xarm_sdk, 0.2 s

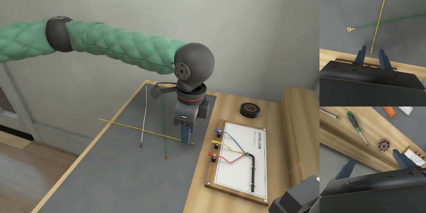R 725 -500 257, 0 0 -100, 0 100 0, 110. L 861 -116 34, 0 0 -100, 71 70 1, 36. Camera 638 -458 438, 31 73 -61, 91 -40 -3
right.set_servo_cartesian([724.9, -500.3, 257.5, 179.9, -0.1, -180.0])
right.set_gripper_position(850)
left.set_servo_cartesian([861.5, -116.2, 33.9, 179.7, 0.0, 134.8])
left.set_gripper_position(282)

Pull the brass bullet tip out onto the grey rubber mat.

right.set_servo_cartesian([724.8, -500.4, 257.6, 179.9, -0.2, -180.0])
left.set_servo_cartesian([862.2, -116.3, 78.2, 179.7, -0.1, 134.8])
